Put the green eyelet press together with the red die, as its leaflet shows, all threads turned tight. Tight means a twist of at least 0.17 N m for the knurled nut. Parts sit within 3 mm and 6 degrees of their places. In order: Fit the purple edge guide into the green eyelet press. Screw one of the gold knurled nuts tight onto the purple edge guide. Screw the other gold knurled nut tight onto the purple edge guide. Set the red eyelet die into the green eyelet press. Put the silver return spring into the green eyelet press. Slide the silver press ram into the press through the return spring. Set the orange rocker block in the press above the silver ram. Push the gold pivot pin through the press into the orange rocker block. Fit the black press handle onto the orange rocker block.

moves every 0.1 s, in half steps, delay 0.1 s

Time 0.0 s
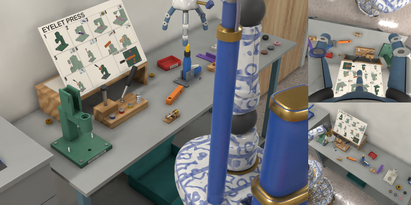C534 R524657588500600500411500455142t500418647i571541647m429541647e560608515

hold
B501498501
B503493503
B505486505
B508479508
B511472510
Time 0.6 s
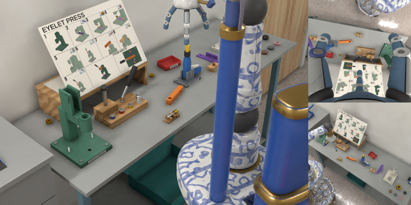C534 R525657590500600500411500454142t500418647i571541647m429541647e561608517

B514465513
B517459515
B519454518
B521449520
B523445521
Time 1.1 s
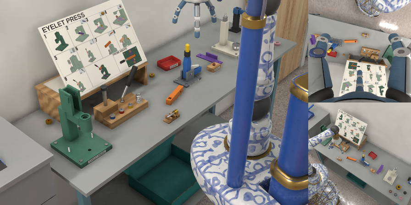C534 R534657602500600500413500450142t500418647i571541647m429541647e574608532

B525440522
B526437524
B527435525
B528433525
B529431526
